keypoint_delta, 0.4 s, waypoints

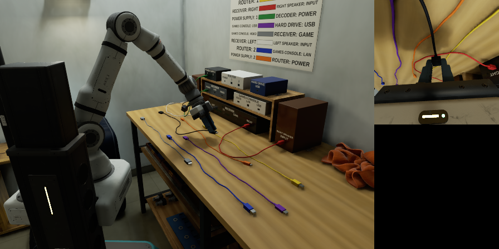R 98 432 1059, 46 83 -31, 55 0 83, 19. Base. Camera 491, -1 36 93, 100 3 0

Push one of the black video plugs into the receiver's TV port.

R487490583539502573501501548 B500500500
